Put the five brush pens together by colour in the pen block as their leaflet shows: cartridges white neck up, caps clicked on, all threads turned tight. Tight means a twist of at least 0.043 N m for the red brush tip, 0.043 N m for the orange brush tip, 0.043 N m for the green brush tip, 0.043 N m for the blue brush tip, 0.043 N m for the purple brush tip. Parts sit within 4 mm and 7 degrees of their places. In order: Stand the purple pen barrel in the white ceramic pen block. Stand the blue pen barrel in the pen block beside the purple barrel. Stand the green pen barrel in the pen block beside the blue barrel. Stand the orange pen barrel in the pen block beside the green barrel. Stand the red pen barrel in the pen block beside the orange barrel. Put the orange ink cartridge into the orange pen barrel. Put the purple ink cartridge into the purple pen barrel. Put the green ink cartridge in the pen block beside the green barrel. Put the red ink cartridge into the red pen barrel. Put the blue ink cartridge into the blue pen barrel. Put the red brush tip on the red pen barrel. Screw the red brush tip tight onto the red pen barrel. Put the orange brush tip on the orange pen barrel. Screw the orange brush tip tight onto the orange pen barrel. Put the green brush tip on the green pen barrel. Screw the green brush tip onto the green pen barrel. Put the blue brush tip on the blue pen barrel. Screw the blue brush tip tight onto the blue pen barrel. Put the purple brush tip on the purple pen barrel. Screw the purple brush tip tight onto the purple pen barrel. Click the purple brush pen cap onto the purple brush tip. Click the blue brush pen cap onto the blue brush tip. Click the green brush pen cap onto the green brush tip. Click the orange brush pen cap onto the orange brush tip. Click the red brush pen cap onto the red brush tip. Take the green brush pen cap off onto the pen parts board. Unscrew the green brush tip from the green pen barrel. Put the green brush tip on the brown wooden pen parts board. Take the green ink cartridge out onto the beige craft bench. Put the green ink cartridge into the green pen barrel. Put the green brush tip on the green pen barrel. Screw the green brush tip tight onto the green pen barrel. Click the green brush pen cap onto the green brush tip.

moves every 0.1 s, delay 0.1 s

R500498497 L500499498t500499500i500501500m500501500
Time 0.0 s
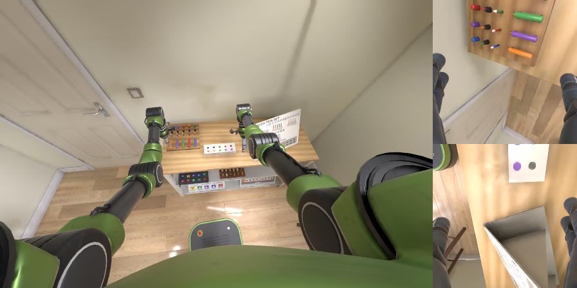C557 R544707391500600500485500599126t500425646i512574647m488574647e548621327 L421694397493588547513548413126t500575645i512426647m488426647e435631300

R496495501501500505500 L494501495501496499500t500491500i500509500m500509500
R489490507503500514500 L485504490501489498500t500488500i500512500m500512500
R482486511505500523500 L475507484501482497500t500489500i500511500m500511500
R478484512507500530500 L469509480501478496500t500489500i500511500m500511500
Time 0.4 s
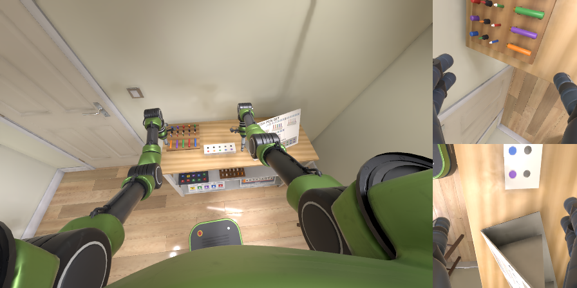C557 R541705393490599502485497599126t500425646i512574647m488574647e549621327 L418695395490588547521548415112t500565646i512436647m488436647e435632299

R476484509508500535500 L465510475502474495500t500489500i500511500m500511500
R474485504509500538500 L463511470502471494500t500489500i500511500m500511500
R474487496510501542500 L462512465501469494500t500489500i500511500m500511500
R475490486511503545500 L462512461500467493500t500489500i500511500m500511500
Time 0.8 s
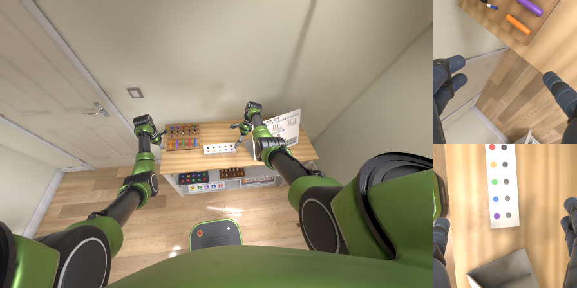C557 R531700397449585511490481598126t500425646i512574647m488574647e555624324 L405699387481588544551547428086t500552646i512449647m488449647e430637292

R479495475512506546500 L464513457500465492500t500489500i500511500m500511500
R483500465512510547500 L466513453499463491500t500489500i500511500m500511500
R488505454510514546500 L469513449499462490500t500489500i500512500m500512500
R493509445509518545500 L472512446498462489500t500488500i500512500m500512500
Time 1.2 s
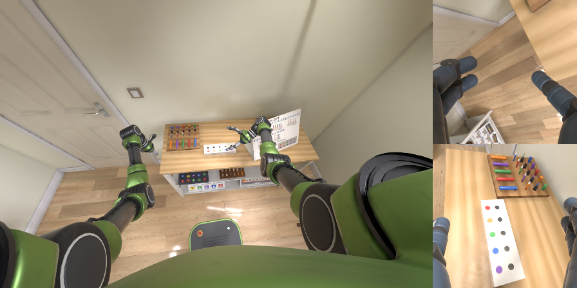C557 R522697388413542527513468594126t500425646i512574647m488574647e561636312 L391704371473591532581540458059t500539646i512462647m488462647e427643282

R498512440507521540500 L477511444498462488500t500488500i500512500m500512500
R502514438505522535500 L483510444497462487500t500497499i500502499m500502499
R505515440502522530500 L488509445496462486500t500491497i500507498m500507498
R507515443500522525500 L493507446496463485500t500495500i500505500m500505500
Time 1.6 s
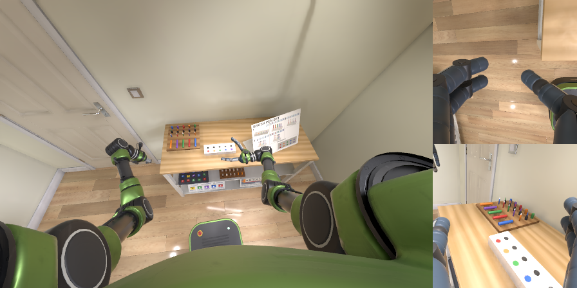C557 R522701369414497551550476583126t500425646i512574647m488574647e562650288 L383708351475595517597525501038t500528645i512473646m488473646e426649270

R507514448499520520500 L498505449496465485500i500504501m500504501
R506513453498518516500 L502503453496468486500i500503501m500503501
R506511458498516514500 L506500458496471486500t500491497i500507498m500507498
R506510463498514511500 L508499464497475487500t500498499i500502499m500502499
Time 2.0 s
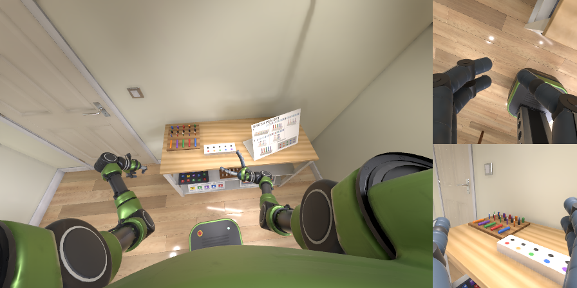C557 R524705351432478570573492568126t500425646i512574647m488574647e558655267 L383710333489599504591508542028t500523646i512478647m488478647e428652259

R504507473498510507500 L507498474498482490500t500501500
R502503485499505504500 L504499486499490495500i500498501m500498501
R501500495
hold
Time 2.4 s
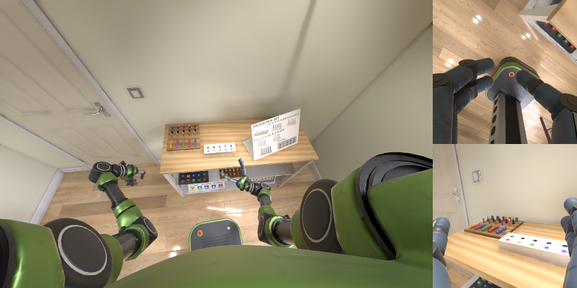C556 R526707343443474578581500559126t500425646i512574647m488574647e555656257 L385710325500600501580500560025t500521645i512479646m488479646e431654253

hold
hold
hold
hold
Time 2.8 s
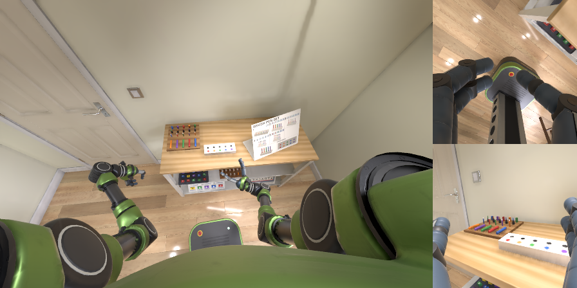C557 R526708343443474578580500559126t500425646i512574647m488574647e555656257 L385710325500600500580500560026t500522645i512479647m488479647e431654252

R501499497 L501498497
hold
hold
hold
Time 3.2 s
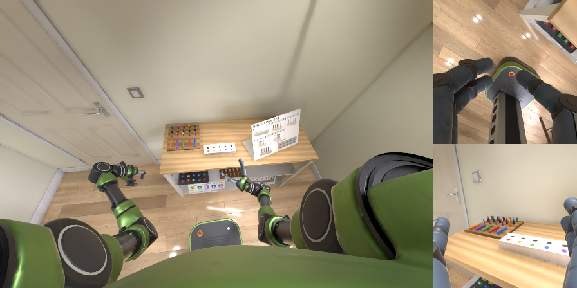C557 R526707343443474578580500559126t500425646i512574647m488574647e555656257 L385710324500600500580500560026t500522645i512479647m488479647e431654252

B501501499
B505504491
B512511478
B520518464
L497502502 B527524452
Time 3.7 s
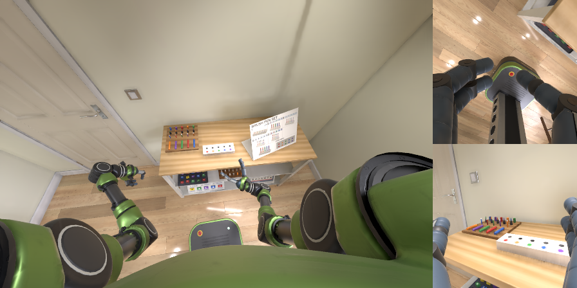C556 R525707343443474578580500559126t500425646i512574647m488574647e553656258 L384709325500600501580500560026t500522645i512479647m488479647e430654253

B533529441
B538533433
B541535429
B542535427
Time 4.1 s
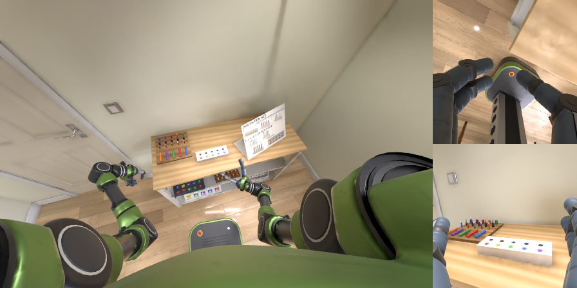C556 R526707343443474578580500559126t500425646i512574647m488574647e553656258 L385710325500600500580500560026t500522645i512479647m488479647e429654257

B540534429
B537531433
B533528441
B528524451
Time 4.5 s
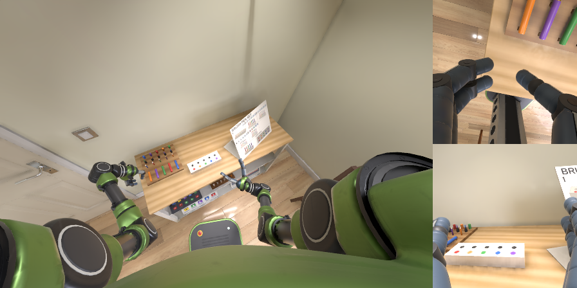C557 R527708342443474578580500559126t500425646i512574647m488574647e556656256 L385710324500600500580500560026t500522645i512479647m488479647e432654252

B520518463
B512511477
hold
hold
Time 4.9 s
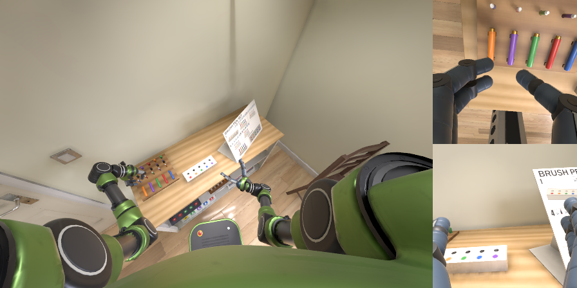C557 R527708342443474578580500559126t500425646i512574647m488574647e556656255 L386710323500600500580500560026t500522645i512479647m488479647e433654251

hold
hold
hold
hold
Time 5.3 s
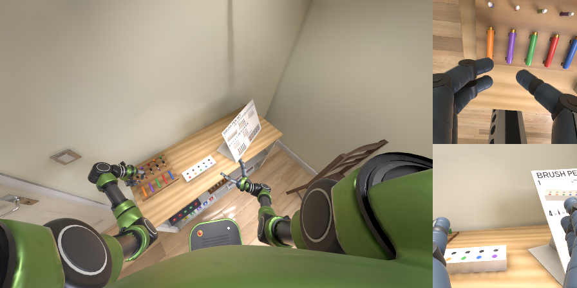C556 R526707343443474578580500559126t500425646i512574647m488574647e554656257 L385709324500600500580500560026t500522645i512479647m488479647e431654253

hold
hold
hold
hold
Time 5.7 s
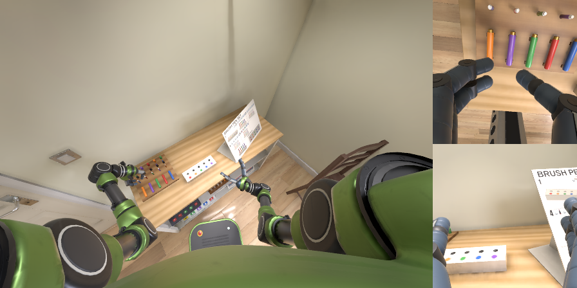C557 R526708342443474578580500559126t500425646i512574647m488574647e555656256 L385710324500600500580500560026t500522645i512479647m488479647e432654252

hold
hold
R500500500 L500500500
R500505499e500505500 L500505499e500505500
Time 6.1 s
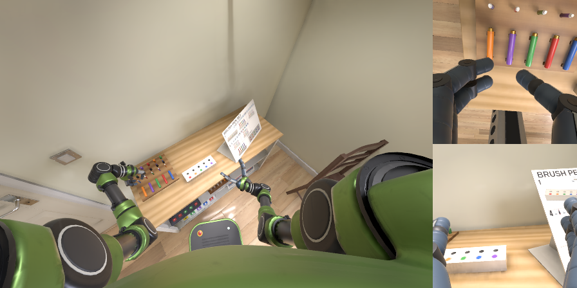C556 R526707343443474578580500559126t500425646i512574647m488574647e555656257 L385710324500600500580500560026t500522645i512479647m488479647e431654252

R500513499e500514500 L500513499e500514500
R501522499e500522501 L501522498e500522500
R501528499e502525505 L501528499e500525500
R501529499e502525506 L501529499e500525500
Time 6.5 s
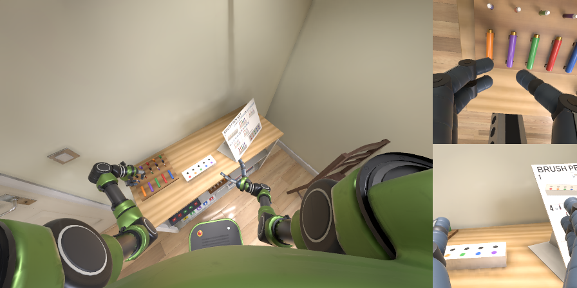C557 R526708343443474578580500559126t500425646i512574647m488574647e555656257 L385710324500600500580500560026t500522645i512479647m488479647e431654252

R500528499e502524505 L500527500e500524501
R500525499e501524502 L500524500e500524500
R500523499e500524499 L500522499e500524500
R501517499e498525493 L501517499e500524500
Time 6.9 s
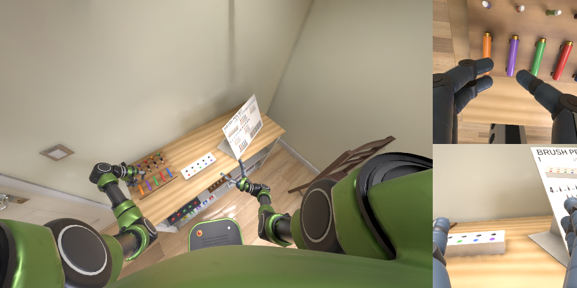C557 R526709342443474578580500559126t500425646i512574647m488574647e556656259 L385712324500600500580500560026t500522645i512479647m488479647e431654252

R501510499e497517492 L501510499e500517500
L501503499
hold
hold
